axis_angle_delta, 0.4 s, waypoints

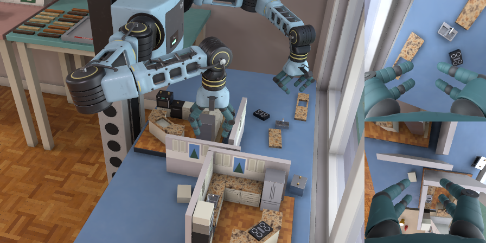R 327 -351 227, 0 0 -100, 99 16 0, 56, tips 19 -36 131, 19 36 131, -19 36 131, -19 -36 131. L 523 117 97, -1 0 -100, -83 -56 0, 37, tips 19 27 111, 19 -27 111, -19 -27 111, -19 27 111. Base. Camera 506 -1226 894, -23 78 -59, 96 28 0

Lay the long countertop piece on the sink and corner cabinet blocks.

right position: 0.0 0.0 0.0; gripper: 5.6; thumb: 0.0 0.0 0.0; index: 0.0 0.0 0.0; middle: 0.0 0.0 0.0; ring: 0.0 -0.1 0.0
left position: 4.8 5.0 -5.6; rotation: -0.01 -0.01 -1.00 33.9; gripper: 3.8; thumb: 0.0 0.0 0.0; index: 0.0 0.0 0.0; middle: 0.0 0.0 0.0; ring: 0.0 0.0 0.0
base: 0.0 0.0 0.0
